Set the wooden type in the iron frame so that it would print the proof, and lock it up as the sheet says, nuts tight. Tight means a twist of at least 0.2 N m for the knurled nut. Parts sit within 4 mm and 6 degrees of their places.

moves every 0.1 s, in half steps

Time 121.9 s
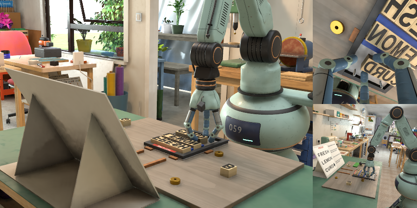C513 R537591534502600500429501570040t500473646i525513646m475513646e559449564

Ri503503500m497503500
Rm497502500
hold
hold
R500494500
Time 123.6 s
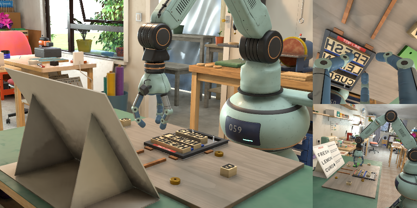C513 R495578525502600501434500575053t500466647i530517646m470517646e545457564

R385502479501506502500
R383508480499506502500
R387512480499506502500
R415516485
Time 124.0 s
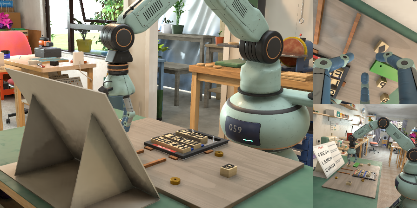C513 R470579520502600501437500578053t500466647i530517646m470517646e531472561

R448518491501504504500
R476512494
hold
R500500500
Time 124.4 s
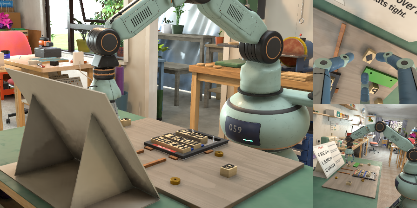C513 R463582519501600502439499579053t500466647i530517646m470517646e527478559

hold
R500502500
R500516500498500501500
R499530498498502499500
